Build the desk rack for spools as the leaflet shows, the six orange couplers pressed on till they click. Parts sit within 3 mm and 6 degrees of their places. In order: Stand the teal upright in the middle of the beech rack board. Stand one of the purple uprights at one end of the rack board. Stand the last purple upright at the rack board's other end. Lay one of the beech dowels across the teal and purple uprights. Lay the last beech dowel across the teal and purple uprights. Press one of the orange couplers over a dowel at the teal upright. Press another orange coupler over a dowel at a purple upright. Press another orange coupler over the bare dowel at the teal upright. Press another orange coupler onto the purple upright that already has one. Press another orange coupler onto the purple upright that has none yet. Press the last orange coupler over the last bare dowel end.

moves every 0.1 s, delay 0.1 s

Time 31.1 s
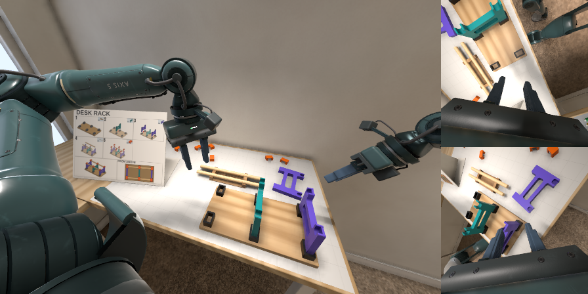C532 R579579333449581529577529557044e618544244 L481564329505600499413503451039e405521318 E533532

R491544532527472499500 L485496502501504505500
R494547521526475499500 L495499500
R497539510518484499500
R498528503510492499500
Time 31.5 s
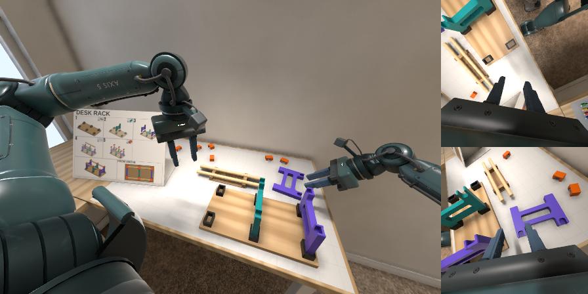C532 R575598343438570535551504586044e612560249 L477563329500600500411500454039e404522317 E533532

R500513500504497499500
hold
R500500500
R500500500500500500500
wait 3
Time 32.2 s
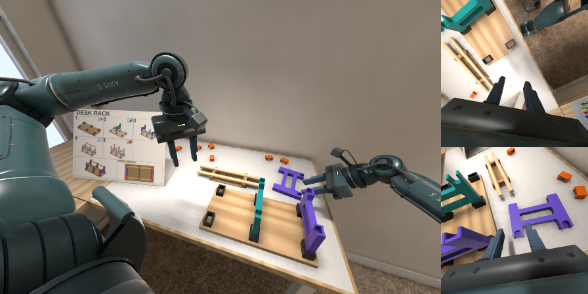C532 R576601343437569535549500587044e611562249 L477563329500600500411500454039e404522317 E533532

R498507502
R497515503
R496521503
R497523503499499500494
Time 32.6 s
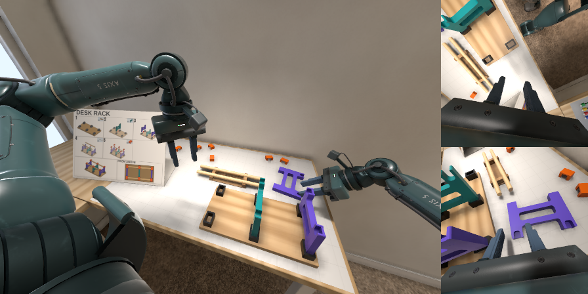C532 R574607344437569535549500587044e609565250 L477563329500600500411500454039e404522317 E533532

R499519502
R499513500500500499500
R500507499
hold
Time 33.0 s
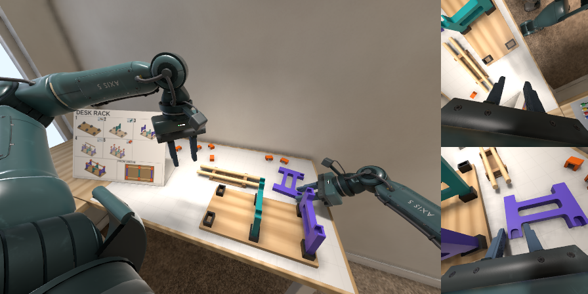C532 R574613344437570534548500588038e607567251 L477563329500600500411500454039e404522317 E533532

hold
R500500500500500500462
hold
hold
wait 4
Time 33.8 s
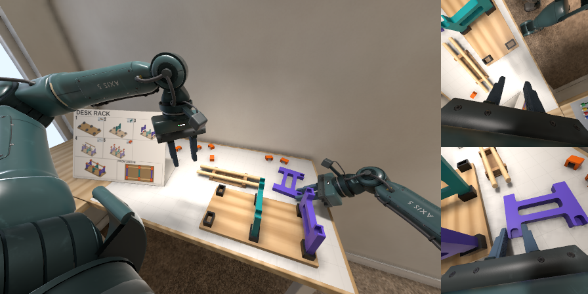C532 R574613344437570535549500587027e608567251 L477563329500600500411500454039e404522317 E533532

hold
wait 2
R500489501498502501500
R500475501495505503500
R500459500489512506500
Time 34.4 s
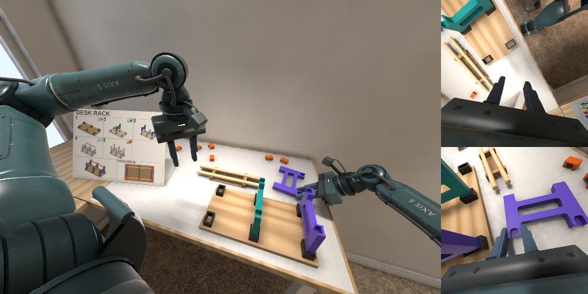C532 R574609345437570534551503586027e608567251 L477563329500600500411500454039e404522317 E533532

R500449500482519510500
R497442500478522512500
R495441500477523512500
R491440500477524512500e501463504
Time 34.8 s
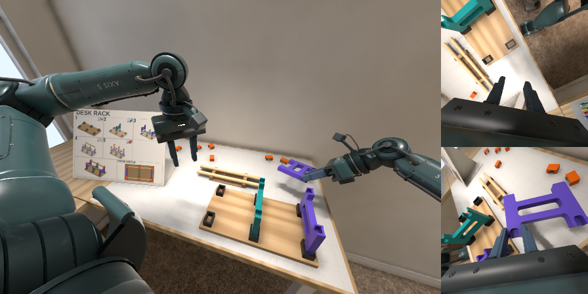C532 R573584344437571532572537559027e611552252 L477563329500600500411500454039e404522317 E533532

R487442501477524512500
R482444501476524511500
R477446501476524511500
R470451501477524511500
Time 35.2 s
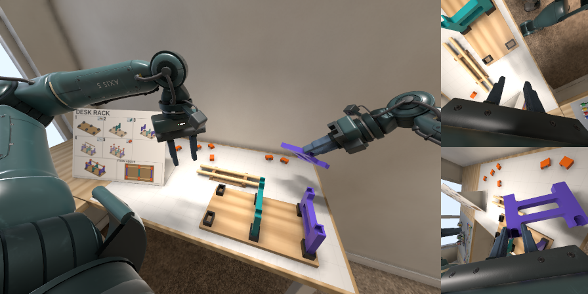C532 R567561344436571530577561519027e609539254 L477563329500600500411500454039e404522317 E533532

R463456502476524511500
R453465502476525511500
R447476502476525510500
R444487502476524510500
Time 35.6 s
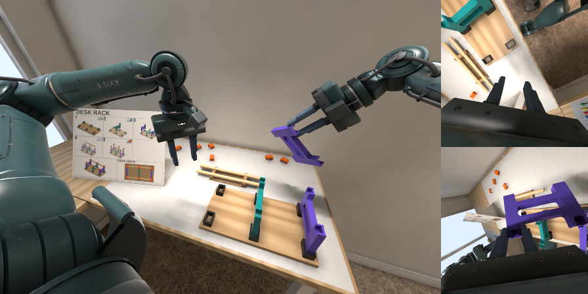C532 R546543345436572527561569462027e599524260 L477563329500600500411500454039e404522317 E533532

R442496502476524510500
R442506502476525510500
R443513501476525510500
R447523501476525509500
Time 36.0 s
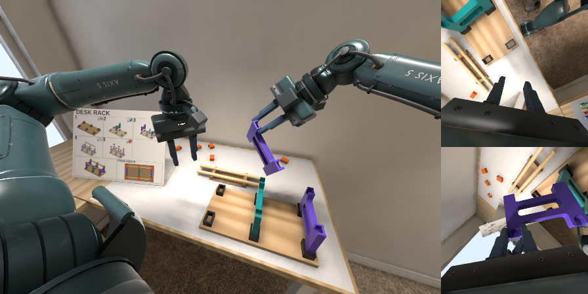C532 R520545346435571525529554421027e588520266 L477563329500600500411500454039e404522317 E533532

R454533501476524509500
R464543501475525509500e483506510
R474550500475525509500
R484553499476524508500
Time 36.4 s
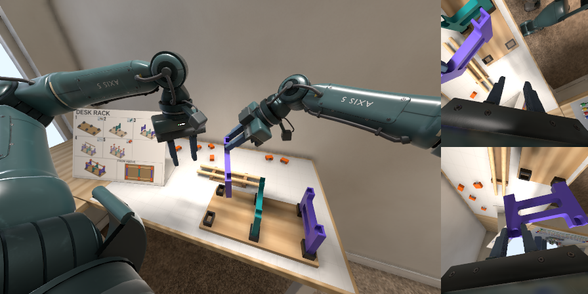C532 R503563346434572523490521403027e580523271 L477563329500600500411500454039e404522317 E533532

R493550500479521507500
R498539499487513504500
R499526499
R500512500
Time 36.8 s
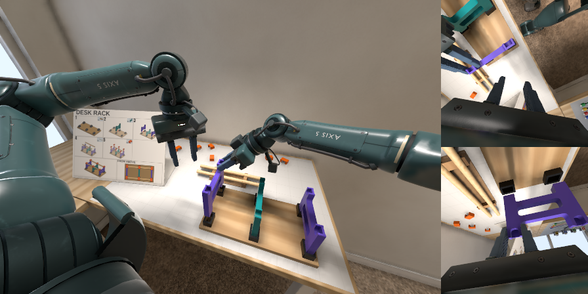C532 R501580346434572522469500405027e579529273 L477563329500600500411500454039e404522317 E533532

R501503500500500500500
hold
hold
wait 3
R500503501
